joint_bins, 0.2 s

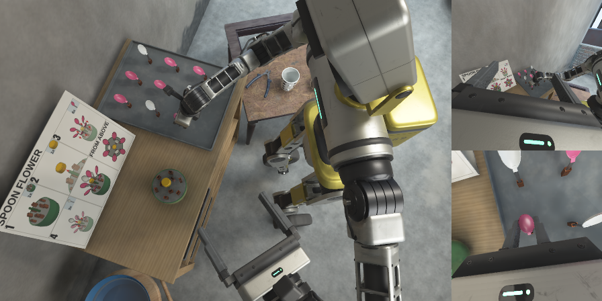R joints 19 21 -37 100 9 -92 61, 461 -183 60, 35 -16 -92, -42 -91 0, 28. L joints 7 74 40 124 -43 62 -34, 332 233 578, 43 -89 -16, -90 -40 -19, 110. Torso joints 474. Base. Camera 356 283 1113, -4 -29 -96, -99 12 0

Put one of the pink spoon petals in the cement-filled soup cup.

128 128 128 128 128 128 128 0 128 128 128 128 128 128 128 255 128 128 128 128
